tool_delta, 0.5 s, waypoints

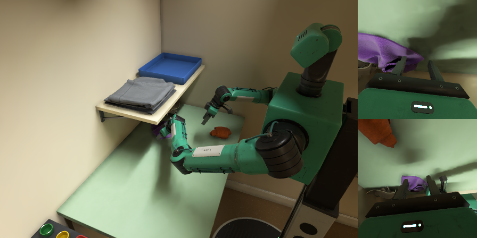R 167 789 1149, -42 90 9, -21 -1 -98, 50. L -91 918 1158, -46 79 41, -67 0 -74, 60. Base. Camera 953, 1 56 83, 100 -2 0

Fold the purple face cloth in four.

R500500500500500500500 L498500528 B500500500
